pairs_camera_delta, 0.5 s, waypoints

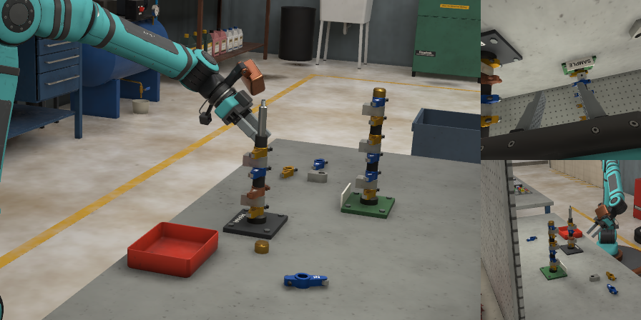R 52 -57 1927, 70 72 -5, 31 -24 92, 52. Camera 615, 5 -96 -26

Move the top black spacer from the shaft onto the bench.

position x=-33 y=-17 z=-182 rotation rx=-0.1 ry=+0.2 rz=+0.2
